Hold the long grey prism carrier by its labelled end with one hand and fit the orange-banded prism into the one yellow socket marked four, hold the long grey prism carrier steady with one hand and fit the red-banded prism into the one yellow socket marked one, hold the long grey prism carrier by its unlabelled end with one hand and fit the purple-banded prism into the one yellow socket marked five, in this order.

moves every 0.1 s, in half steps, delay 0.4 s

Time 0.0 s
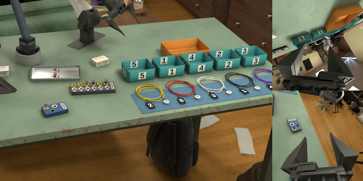C531 R417687553582552477508449414075 L506687684565560452576445534075

hold
R504500500500498502500 L498500494500502502500
R508500500500496506500 L492500484498504506500
R518500498498490514500 L481498466498506514500
R528500499498484520500 L471498451498508522500
R540500499497480528500 L457500433499512530500
R550500501493476532460 L446504421501514538460
R562498503487472536460 L432506411503516542460
R572498508483470536460 L420508406505514546460
R580496514479470536478 L406514408511514546480
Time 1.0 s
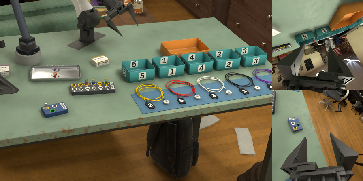C531 R420687553579558482518450416075 L503687678558563449581451532075

R584494520477472534500 L396518414515512544500
R589492528473472531500 L386520420519510542500
R591490536471474527500 L382522424521508538500
R593486546468474523500 L377526433525506535500
R597484554468476519500 L373530447527506531500
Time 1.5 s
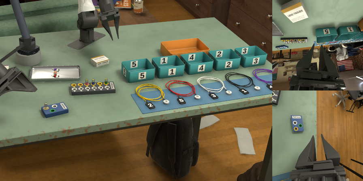C531 R434687556563577492550451429023 L488688658529579446596480521021

R591484560468476515500 L377532461527504527500
R581484564470478511500 L385532468526502523500
R567484563474482507500 L399536476524502517500
R555486557478484504500 L418538484522502514500
R543488545482488504500 L438540491516500510500
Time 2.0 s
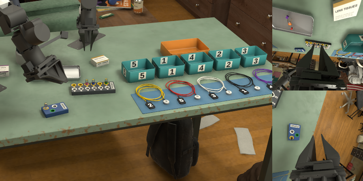C531 R455685565548586485574451455023 L460694640499591459599507514021

R531492533488492502500 L454538495512500506500
R518494522492496500500 L470532497508500504500
R508498512 L482522496
L492514496
R502500502
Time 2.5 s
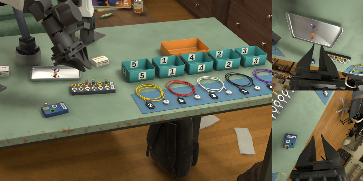C531 R470681578546585474583448477023 L439702635486596476597518514021

L498504498
hold
hold
hold
L494506498500500502500
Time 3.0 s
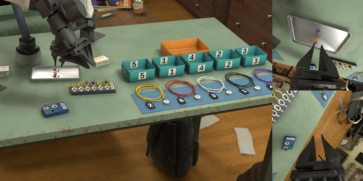C531 R473680581547584472583448481023 L435707634484597479597519515021

R500500498498500502500 L490514498500502504500
L488522496500504506500
L488526496
R498500500500500500500 L490528494500504504500
L494528494
L496522496
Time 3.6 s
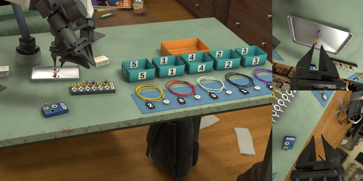C531 R473680581547584472583448481023 L434708634483597480597520515021

L496514496
L496508498
hold
hold
hold
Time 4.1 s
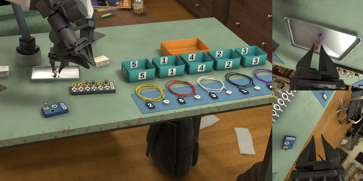C531 R473680581546584472583448481023 L432714633481596480597522513021

L496504500500502502494
L494506500
L494506502
L496506502498500500491
hold
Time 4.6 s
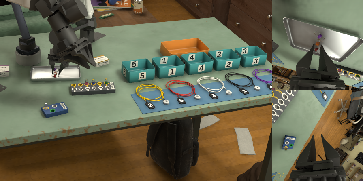C531 R473680581546584472583448481023 L432715633480596480597522512021

R500500502 L496504500
R500498512498496500500 L498494502
R500494522496494500500 L498484502
R503486534492492498500 L500474504504496504500
R507472540490490492500 L504468506506492506500
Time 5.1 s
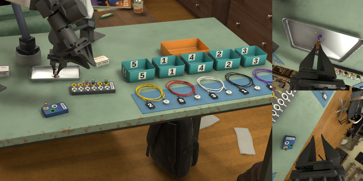C531 R473680581546584472583448481023 L431715633480596479597522512011

R517446540490490484500 L508466512510484510500
R523420538491494476500 L514468518514478514500
R527396533493498470500 L520472522518470518500
R527384529493500466500 L522474522520466522500
R519384530495500466500 L526474521525458525500
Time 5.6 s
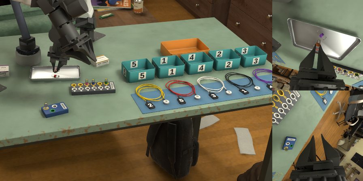C531 R474678587549582471583446488023 L432711634479596481596524514011

R509396534495498470500 L530474517527450527500
R495430542496494482500 L538474507527442529500
R483468550494490494500 L546474495527436531500
R471514555490486508500 L552478485525436533500
R463548559488482518500 L558482481523436532500
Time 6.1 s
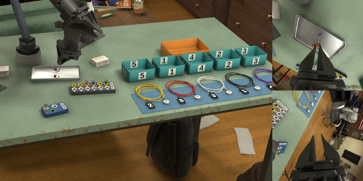C531 R479655595568567469568427493023 L436705638469594489585533541011

R455574559487480526500 L562484477521438532500
R449586559485478530500 L565482475521438532500
R449586559481478530500 L566482477521440534500
R453580559481478526500 L566480481521444536500
R463566557480480520500 L560480485521448536500
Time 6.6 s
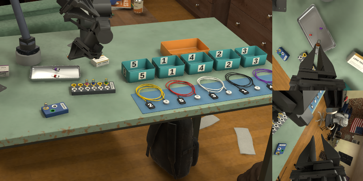C531 R475650606572563472567425504023 L447700637451587488546537581011

R475554555482480514500 L554476487521452534500
R487544550484484508500 L544476489519458532500
R495542544486486504500 L536474491515464528500
R503538536490490500500 L524476495510472522500
R507532528494492500500 L516478498508480518500
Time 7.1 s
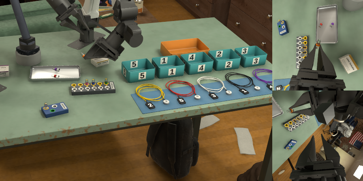C531 R465668620562574474578443526023 L462696632438575475495528596011

R508524518496496500500 L508484500504488512500
R506518508 L502488500502494506500
R504512502 L500492500502496502500
hold
hold
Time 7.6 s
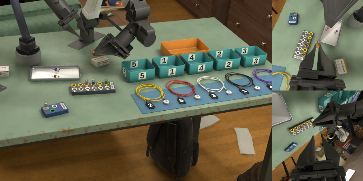C531 R463678630563573474577449539023 L470691631432565466465513593011

L500498500500500502500
hold
hold
R506504494496500502500
R512510488494500506500
R520516488494500510500
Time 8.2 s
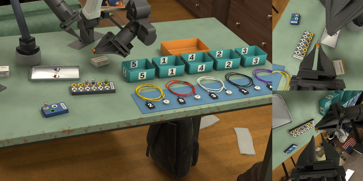C531 R464680631563573473576449540023 L470689631432564464462510592011

R524522487494502510500
R524526489496502508500
R520526492498500506500
R516522496498500504500
R510516500
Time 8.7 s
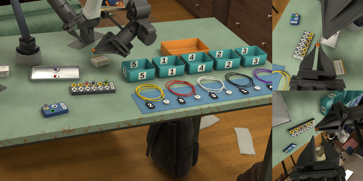C531 R467682629559575471579454541023 L470689631432564464462510592011

hold
R502504500
hold
hold
hold
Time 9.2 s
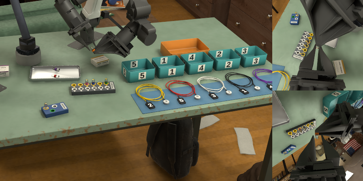C531 R470687628556577469581458542023 L470689631432564464462510592011

R500502498500500500494
R500504496
hold
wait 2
R500500502502500500489
hold
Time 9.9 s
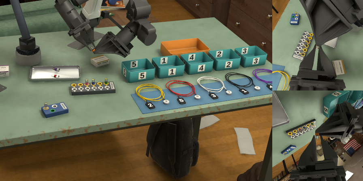C531 R470687627556577469581458541017 L470689631432564464462510592011

hold
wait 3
L500500500500500500513
hold
hold
hold
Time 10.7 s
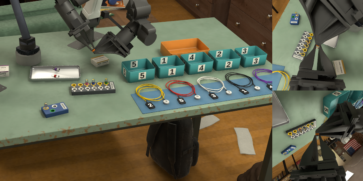C531 R470688627556577469581458541010 L470689631432564464462510592011

R496494500 L504504502
R490484498500498500500 L508512502
R482478498500496502500 L512516502494506496500
R478480496498490504500 L514514502484516488500
R480488494496484506500 L512504500472528479500
R480496494494478508500 L510494496461538469500
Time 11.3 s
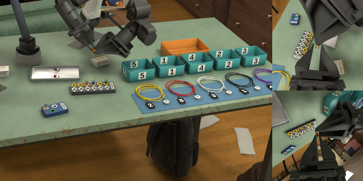C531 R470687627556577469581458541010 L470689631432564464462510592024

R480504492494472510500 L510486496453548463500
R480510490492470510500 L508484496449554457500
R480512488492468508500 L510484496447558455500
R482514488492466508500 L512486494447562455500
R484514488492464508500 L512490494449566455540
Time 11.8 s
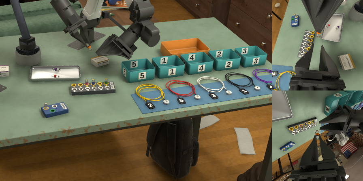C531 R466684626556578472578461549010 L473691631434566464479529593024

R486516488490462506500 L514498492451568457540
R486518486488462504500 L516508492453570459539
R486518484488464504500 L518514490455572461500
R486518482488464504500 L518522488457574461500
R488516482488462502500 L520526484459574463500
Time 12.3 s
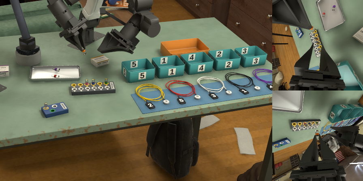C531 R462687624556581482565471570010 L475687629442573465536562570037

R488516482488462502500 L522532482461576465500
R490516480488462500500 L524532480463578467500
R490516480488462500500 L522532480465580469500
R490518480488460498500 L520528478467580469500
R490518482488460498500 L517528476469580471500
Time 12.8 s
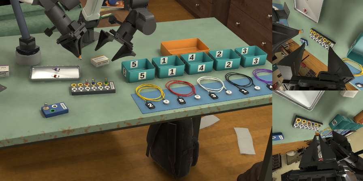C531 R458691620557581491542481589010 L479691627447579469581558511075

R490516482486460496500 L515528474471580473500
R490516482486462496500 L513528472474578477500
R492518482488464494500 L511528472476574481500
R494520484490468494500 L507528474480566484500
R494522486490472496500 L506530478482556486500
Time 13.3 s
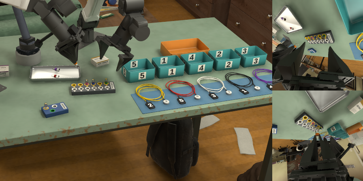C531 R456695615558581501512490599010 L484698621451585479578531445075

R496524490492478496500 L506530482486544488500
R496524492494484496500 L504530488490534492500
R498520496496490498500 L502528492494524494500
R500514498498494498500 L500522496498514496500
R500508498500496498500 L500514498498508498500
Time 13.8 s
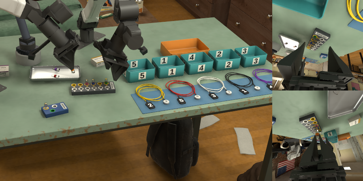C531 R454700611560580509485500599010 L486704615456589489538507408075

hold
R500502498
hold
hold
hold
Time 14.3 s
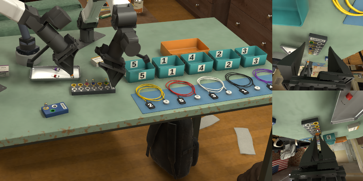C531 R453704610560579512477503597010 L487709613458590492521501402075

R502502502 L500514500500502498500
R506504502 L500526500
R508508502500500502500 L500532502
R508512502 L498528502
R508516502 L498520502
R508516502 L500510500500502498478
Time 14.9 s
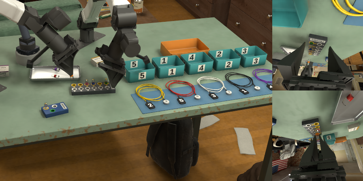C531 R453704610560579512476503597010 L487710614458590492520501402075

R504516502498500500500
R502516502
R502514500
R502510500
hold
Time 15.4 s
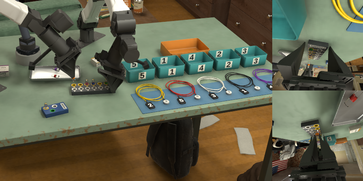C531 R454707610560579512477503597010 L487716614459591492520500402073

R500504500 L500500500498500500490
hold
hold
L500502500
hold
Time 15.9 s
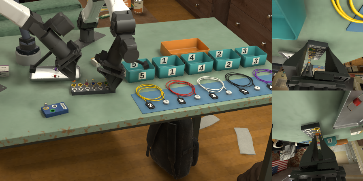C531 R455710611559580511476504597010 L487716614459591492519501402060

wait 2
R502504500
R500508500
R500508500
R502508500
R502506500
R500506500
R496506500
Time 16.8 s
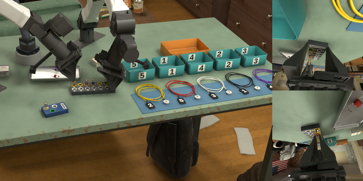C531 R455711611559580511476504597010 L487716614459591492520500402060

R492506498500500500500
R488508498
R486508498500500504500
R486508496498500516500
R490508496495500526500
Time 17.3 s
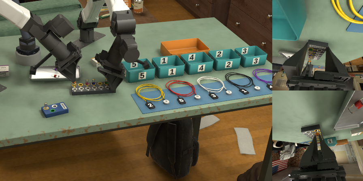C531 R455711611560579511476504597010 L487716614459591492520500402060

R496510500493500532500
R496512500495500532500
R498512500495500530500
R500514502497500526500
R500516502
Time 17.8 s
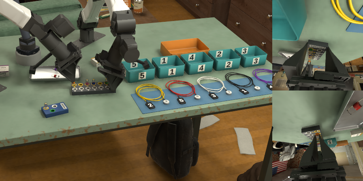C531 R454712610556582511476504597010 L487716614459591492520500402060

R498518502
R498514502
R500514502
R500514502
hold
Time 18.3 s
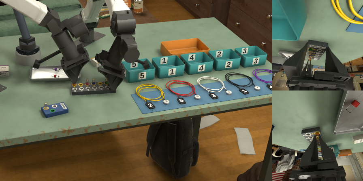C531 R455713611539592507475503597010 L487716614459591492520500402060

hold
R500508502
R500502502
hold
R500502502
R500502502
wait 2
R498510502
R498518502
hold
R498516502500500502513
R498510502
R500502500 L498500498500502500516
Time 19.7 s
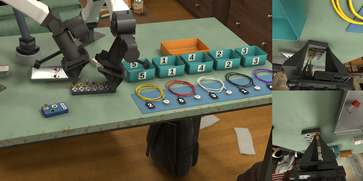C531 R455714611538592507475503597010 L487716614459591492520500402060

hold
R500500502
hold
R500500502 L500498498
R500488502 L500488500
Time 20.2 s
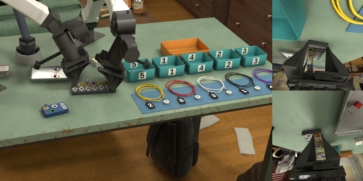C531 R455714610538592506475504597023 L487716614459591492520500402060

R498474502502502502500 L502474500
R490460498506508504500 L506462506500500498500
R476450493508516508500 L512454512500500496460
R458454483514528512500 L520458524500502494460
R443462473520540516500 L527468533500504492460
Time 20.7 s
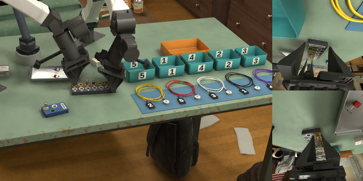C531 R455713610538592506475503597023 L487714614459591492519500402075

R449470465526554515500 L511476536500508490477
R465474461530562511500 L485482532498514490500
R499474458532566503500 L451484527496520494500
R529470455530564493500 L414482518494528496500
R555470449528560487500 L386480512492532498500
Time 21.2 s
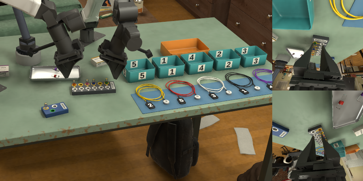C531 R447703607532594509496492600023 L491706619463593493518499402019

R569468439524556482500 L374480513490534500500
R575466432524556482500 L370484517490536504500
R571464429526556481500 L374486519490538504500
R557466431528554485500 L384494518490534504500
R543470437530552489500 L396502518488532502500
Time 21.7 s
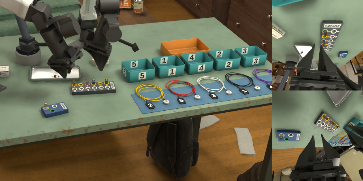C531 R451697596540591514543468584023 L474702623465594495498495400018

R527474445530546491500 L414516516488526502500
R517476454528542493500 L432524515490522500500
R509482464522532496500 L450530511494516500500
R505488474516522498500 L464530507496512500500
R504494484510512500500 L478524502496508500500
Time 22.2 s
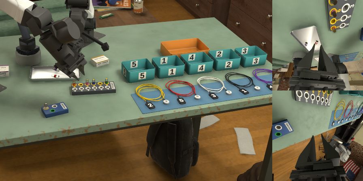C531 R465690581555583511569447550023 L447700627462592497472486405018

R502496492506506500500 L488518500
R502496498
R502498500 L498506500
R502498500500502500500 L500504500
hold
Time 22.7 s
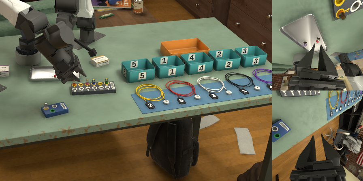C531 R466686574560580510575440528023 L437706629461592497462482409018

hold
hold
L496510498500498500500
L492522496500496500500
L492530496
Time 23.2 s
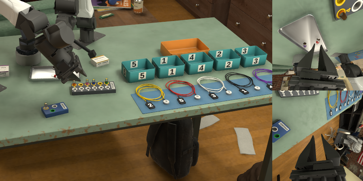C531 R467686574560580510576440526023 L437707629461592497462481410018

L492532496498496500500
L494528496
L496520498500498500500
L498512498
hold
L500504500
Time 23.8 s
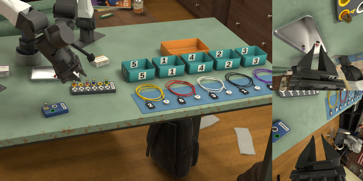C531 R467686574560580510576440526023 L435712628461592496463481409018

hold
hold
L500502500500498500497
hold
L500502502500500500500
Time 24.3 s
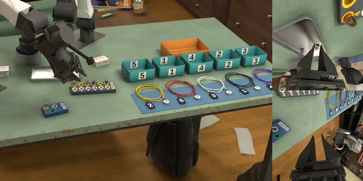C531 R467686574560580510576440526023 L435715628461592496464481409018

hold
L500502502500500500492
hold
hold
R500500508502498498500 L498490502
R502498516506494498500 L500476500500498500500
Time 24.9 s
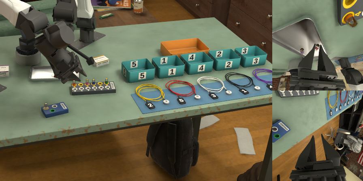C531 R467686574560580510576440526023 L435715628461592495464480409015

R503498528508490496500 L506464496502488506500
R505498536510488496500 L514458490504474512500
R503500540512488496500 L526458481508458522500
R503500540512486496500 L535460473513446528500
R501500542512486496500 L545462471515436534500
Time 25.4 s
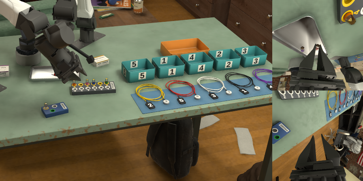C531 R467686576560579513574439527023 L435712628461592495466480408011

R501498544512486496500 L553464471517432538500
R499498542512488496500 L559470475521430542500
R499494540512488496500 L562472477523430544500
R499494538510488496500 L564474483523432544500
R497492536510488496500 L562474487523436544500
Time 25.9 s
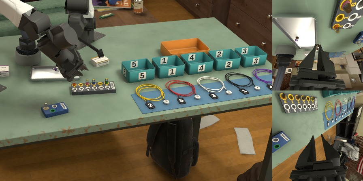C531 R467686585560575527569434529023 L443703623447583484507485401011

R497494534510488496500 L562476491523440544500
R499496534510488498500 L558476493523446542500
R501500534510490498500 L552478495519454538500
R503502534508492498500 L544478495517462532500
R503506532506494498500 L534480493513470526500
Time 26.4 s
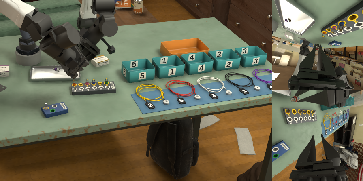C531 R467685594559571539565430529023 L457697619435567465558514420011

R503508530504496498500 L526480489508478520500
R503510524 L516486490506486514500
R504506518502498500500 L508492492
R504504510 L502496496502496504500
R502504506
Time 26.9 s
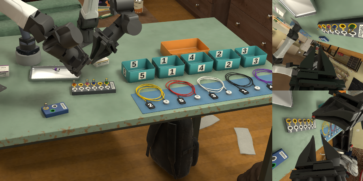C531 R467685601558567547561427529023 L468692617433556451573541445011

hold
L500498498
hold
hold
R506504506
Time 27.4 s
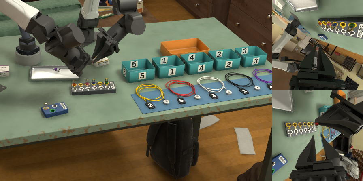C531 R467687604557566548561426529023 L469691616433554449574545450011

R508510514
R510514522
R511516528
R511518530
R511518528
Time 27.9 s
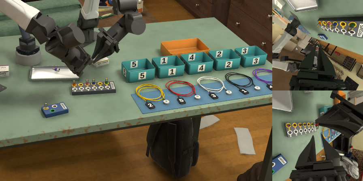C531 R468687605557566549561426529023 L469691616433554449574545450011

R508514520
R506508512
R504504506
hold
hold
